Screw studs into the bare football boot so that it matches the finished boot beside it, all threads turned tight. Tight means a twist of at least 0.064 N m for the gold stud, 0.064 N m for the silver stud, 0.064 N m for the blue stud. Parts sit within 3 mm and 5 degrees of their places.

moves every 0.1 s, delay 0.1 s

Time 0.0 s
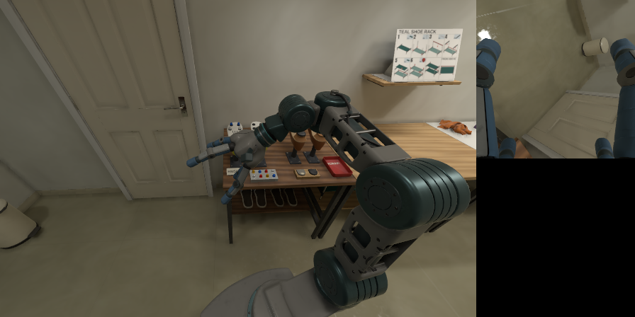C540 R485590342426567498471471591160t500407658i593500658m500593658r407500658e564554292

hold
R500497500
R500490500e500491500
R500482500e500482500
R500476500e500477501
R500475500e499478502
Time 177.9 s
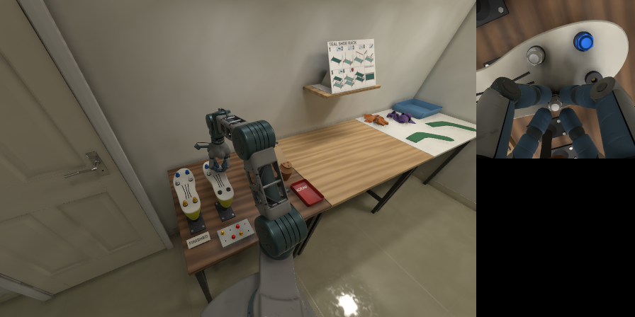C540 R477651411500600500557500582022t500479657i521500657m500521656r479500657e510568349

R500500500500443500500m500502501
R500500500500442500500t500499500
R500500500500442500500
R500500500500442500500
R500500500500443500500
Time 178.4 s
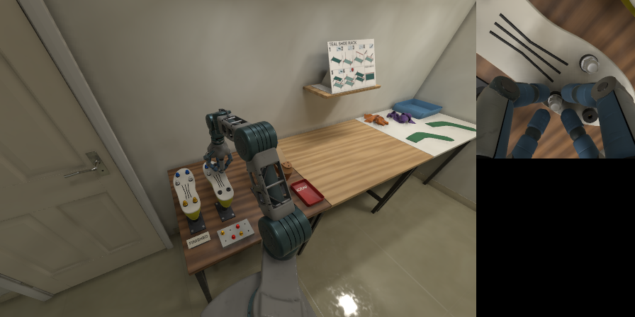C540 R477651411500600500458500591026t500477657i523500657m500523657r477500657e512569350

R500500500500443500500e505506501
R500500500500442500500
R501500500500442500500
R500500500500442500500
R499500500501443500500
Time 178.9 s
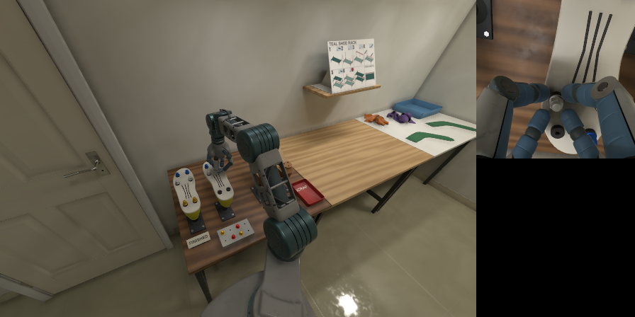C540 R477651411500600500401500511027t500477657i523500657m500523657r477500657e514571351

R500500500501443500500
R500500500500442500500t500502499i497500499m500497499r503500499
R500500500500442500500t500507497i489500495m500490495r510500495
R500500500500443500500t500502499i496500498m500496498r504500498
R500500499500443500500t500506497i490500495m500490495r510500495e503505500
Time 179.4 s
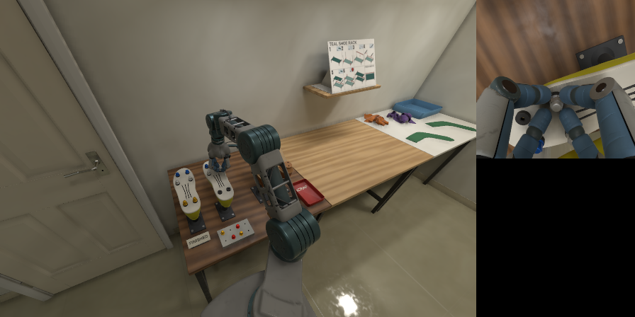C540 R477651411500600500440500420018t500481655i517500655m500518655r482500655e515572351

R500500500501442500500t500510496i485500492m500484492r515500493
R500499501501442500500t500511494i482500490m500482490r517500491
R500499501500454500500t500507496i484500491m500485492r514500492
R500500501500475500500t500507496i484500491r515500491
R500500501500491500500
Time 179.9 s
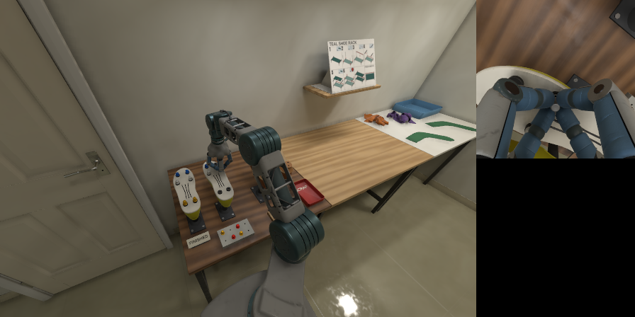C540 R477651411500600500527500404010t500485653i515500654m500514654r485500654e515574351

R500500501500497500500
R500500501500510500500
R500500501501532500500m500485491
R500500501501549500500
R500500501500555500500
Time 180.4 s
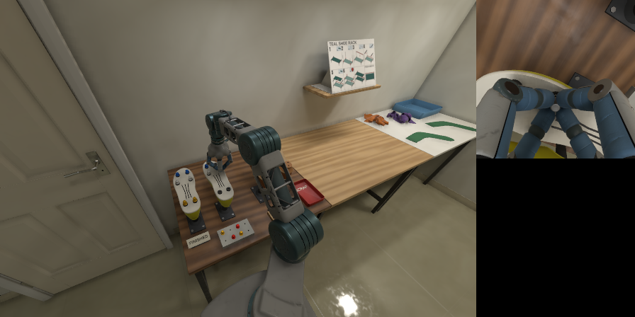C540 R477651411500600500504500400010t500485654i515500654m500514654r486500654e515574351

R500500501500555500500e500501501
R500500501500555500500
R500500501500556500500
R500500501500556500500
R501500501500555500500
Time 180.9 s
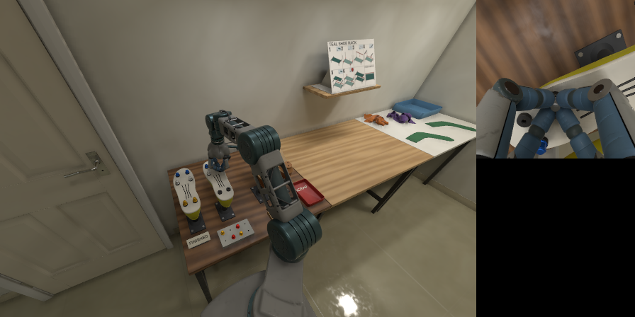C540 R477651411500600500420500440010t500485654i515500654m500514654r486500653e515573351

R501500501500555500500
R501500501500556500500t500506497
R501500500500556500500
R501500500500555500500
R500500500500555500500
